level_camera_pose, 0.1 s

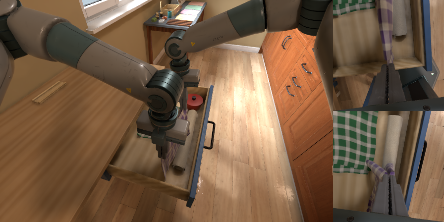R 73 459 471, 14 99 -5, 94 -15 -30, 2. L -12 458 249, -2 100 1, 95 2 -30, 3. Base. Head -6 46. Camera 1379, 0 72 69, 100 0 0
R518615368514599495594485470002 L497614312498600501595502470003 B500500500 E500500

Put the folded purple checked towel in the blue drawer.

R519618368507600498595492470005 L497618313493600502595507470004
